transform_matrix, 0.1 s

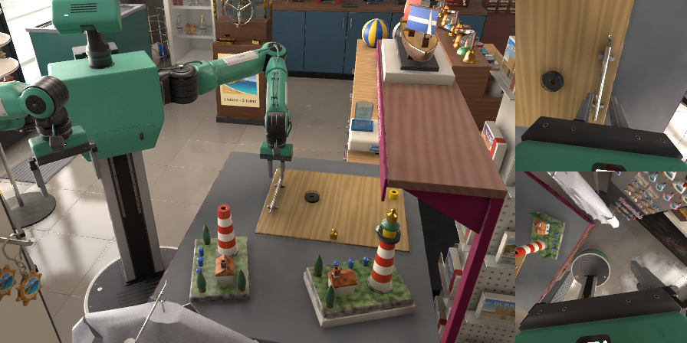R 564 -149 415, 0 1 -100, 19 -98 -1, 110. L 310 500 108, 1 0 -100, -59 -81 0, 31. Base. Camera 1501 -85 954, -78 33 -53, 41 91 -2
right matrix: 0.981 0.194 0.001 0.564 0.194 -0.981 0.006 -0.149 0.002 -0.006 -1.000 0.415; gripper: 0.110
left matrix: 0.807 -0.591 0.007 0.310 -0.591 -0.807 -0.004 0.500 0.008 -0.001 -1.000 0.108; gripper: 0.031
base: 0.000 0.000 0.000

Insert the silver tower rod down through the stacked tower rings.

right matrix: 0.981 0.194 0.000 0.564 0.194 -0.981 0.006 -0.148 0.002 -0.006 -1.000 0.415
left matrix: 0.807 -0.591 0.006 0.309 -0.591 -0.807 -0.003 0.501 0.007 -0.001 -1.000 0.079
